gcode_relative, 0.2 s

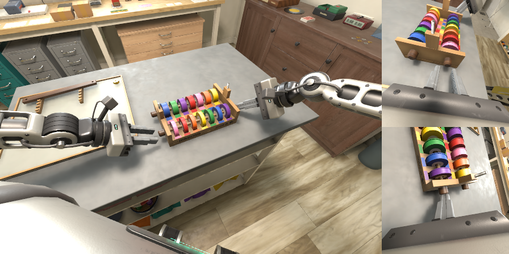R 538 -19 42, 18 71 -68, 56 49 67, 0. L 335 218 37, 55 -62 -56, -75 -66 0, 27. Base. Head 18 52. Camera 112 23 427, 59 19 -79, 31 -95 0

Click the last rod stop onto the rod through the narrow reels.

G4 P0
